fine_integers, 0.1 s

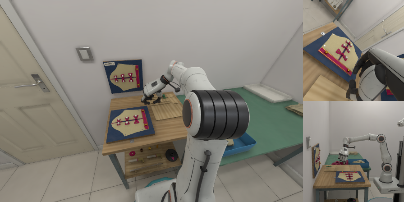R 589 0 100, 21 -1 -98, 6 100 0, 10, tips 24 45 155, 25 88 157, 9 63 104, -14 57 93, -30 56 85. Base. Head -14 37. Camera 26 136 553, 78 -19 -60, -24 -97 0
58865,-43,9952,956,29247,-38,959,2382,4462,15471,2545,8837,15716,866,6264,10406,-1426,5677,9325,-3044,5585,8473,0,0,0,-2376,6381

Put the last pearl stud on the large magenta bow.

64510,-3122,9393,1284,28724,-244,808,2478,4569,15469,2547,8790,15699,863,6215,10494,-1471,5698,9376,-3016,5594,8497,-4,7,0,-2369,6385
